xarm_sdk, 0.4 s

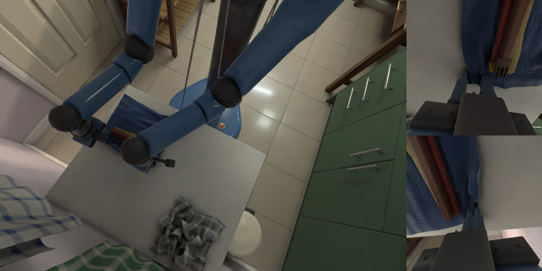R 573 -248 796, -4 0 -100, 100 4 -4, 2. L 557 -35 795, -7 0 -100, -100 0 7, 29. Base. Camera 605 140 1521, -30 -6 -95, -45 89 8
right.set_servo_cartesian([573.0, -248.0, 795.9, -177.9, -0.2, 92.0])
right.set_gripper_position(20)
left.set_servo_cartesian([557.1, -35.1, 794.8, 176.1, 0.0, -89.9])
left.set_gripper_position(266)
base.move(0.0, 0.0, 0.0)

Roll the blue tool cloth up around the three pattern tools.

right.set_servo_cartesian([573.5, -248.1, 795.5, -177.9, -0.2, 92.0])
right.set_gripper_position(0)
left.set_servo_cartesian([556.7, -35.3, 791.4, 175.7, 0.0, -89.9])
left.set_gripper_position(216)
base.move(-0.1, 0.0, 0.0)
